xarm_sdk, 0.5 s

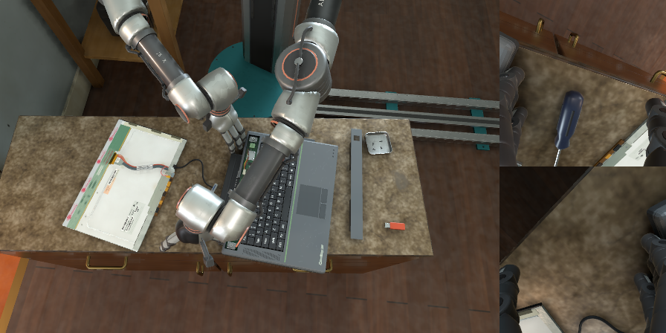R 482 161 676, -2 -8 -100, 15 99 -8, 126, tips 0 -76 145, 23 66 149, 0 74 147, -23 63 150. L 783 269 687, 18 -12 -98, 72 -66 22, 126, tips 0 76 145, 23 -66 150, 0 -74 147, -23 -68 149. Base. Camera 840 473 1568, -32 -19 -93, -50 86 -1
right.set_servo_cartesian([482.3, 160.8, 676.1, -175.1, -0.4, 171.6])
right.set_gripper_position(850)
right.move_thumb(0.0, -75.5, 145.0)
right.move_index(23.0, 65.9, 149.3)
right.move_middle(0.0, 74.0, 146.6)
right.move_ring(-23.0, 63.4, 150.5)
left.set_servo_cartesian([783.4, 268.8, 687.1, 167.3, -1.8, 48.1])
left.set_gripper_position(850)
left.move_thumb(0.0, 75.5, 145.0)
left.move_index(23.0, -66.2, 149.9)
left.move_middle(0.0, -73.8, 146.5)
left.move_ring(-23.0, -67.7, 148.8)
base.move(0.0, 0.0, 0.0)

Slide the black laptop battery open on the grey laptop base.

right.set_servo_cartesian([485.0, 163.8, 675.3, -175.2, 0.1, 166.8])
right.move_thumb(0.0, -75.3, 145.1)
right.move_index(23.0, 93.7, 135.8)
right.move_middle(0.0, 74.1, 146.3)
right.move_ring(-23.0, 79.1, 143.9)
left.set_servo_cartesian([779.7, 270.5, 683.8, 167.5, -0.8, 53.3])
left.move_thumb(0.0, 75.7, 144.9)
left.move_index(23.0, -93.2, 136.1)
left.move_middle(0.0, -74.4, 146.7)
left.move_ring(-23.0, -81.5, 142.8)
